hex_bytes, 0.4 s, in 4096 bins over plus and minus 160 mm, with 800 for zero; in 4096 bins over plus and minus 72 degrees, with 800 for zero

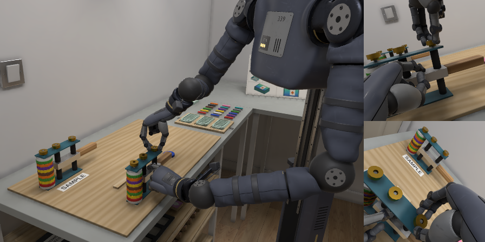R -72 429 912, 0 100 0, -99 0 17, 18, tips 14 29 124, 24 62 125, 6 62 125, -11 43 56, -22 41 51. L -45 531 850, -23 73 65, 77 54 -33, 0, tips 33 -78 94, 29 -110 121, 6 -40 64, -10 -37 59, -22 -38 54. Camera 1423, 1 35 94, 100 -4 0

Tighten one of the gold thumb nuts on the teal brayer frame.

8008077D57F57FB4AFB897F478F80780A85280C7FF84880C800800800800800800800800800800800800FFF80080080080A7FB80D800800800800800800800800800
